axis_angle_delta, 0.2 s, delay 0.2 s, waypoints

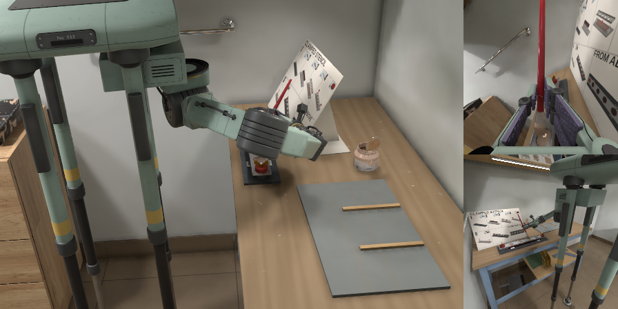R 502 155 133, -20 98 -6, 84 14 -52, 12. Base. Camera 151 -1249 809, 13 86 -49, 98 -17 -4

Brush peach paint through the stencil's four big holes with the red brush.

position: 0.6 -0.2 -0.1; rotation: 0.72 -0.31 -0.62 0.8; gripper: 0.0
base: 0.0 0.1 0.0
